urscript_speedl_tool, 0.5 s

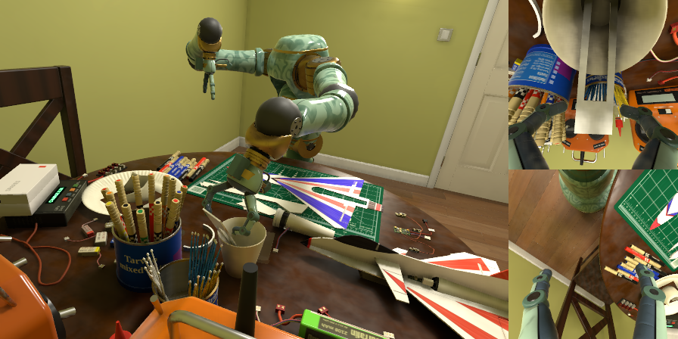R -123 181 952, 0 100 0, 37 0 -93, 83, tips 0 -50 96, 0 49 97. L -30 254 374, -43 80 -41, 71 2 -70, 48, tips 0 30 85, 0 -29 86. Camera 358, 3 40 92, 100 -8 0

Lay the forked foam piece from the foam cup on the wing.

speedl(in_tool([0.000, 0.000, 0.000, 0.00, 0.00, 0.00]), a=5) # right
rq_move(0) # right
set_thumb([0.000, 0.000, 0.000]) # right
set_index([0.000, 0.000, 0.000]) # right
speedl(in_tool([0.001, 0.000, 0.008, 0.00, 0.00, 0.00]), a=5) # left
rq_move(156) # left
set_thumb([0.000, -0.013, 0.000]) # left
set_index([0.000, 0.014, -0.002]) # left
